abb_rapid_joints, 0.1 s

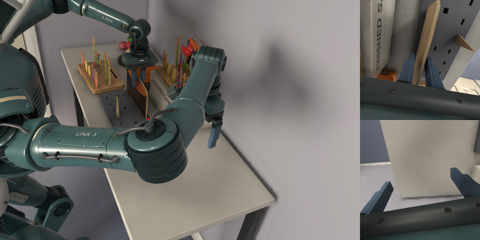R joints 121 54 -110 96 -72 93 -141, 468 -293 240, 0 0 -100, 0 100 0, 110. L joints 105 27 -111 84 -75 79 -44, 519 131 135, -1 0 -100, -99 11 1, 20. Torso joints 354. Base. Camera 15 -776 783, 49 61 -62, 82 -56 10
T_ROB_R: MoveAbsJ [120.8,53.6,-110.4,95.6,-71.9,93.2,-140.7], vmax, fine, tool0;
T_ROB_R: g_MoveTo 110.0;
T_ROB_L: MoveAbsJ [105.3,27.1,-110.6,84.0,-74.6,78.8,-43.7], vmax, fine, tool0;
T_ROB_L: g_MoveTo 20.1;
Set_torso [354.1];
Set_base [0.0,0.0,0.0];

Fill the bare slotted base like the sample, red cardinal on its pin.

T_ROB_L: g_MoveTo 0.1;
Set_base [-0.1,0.0,0.0];
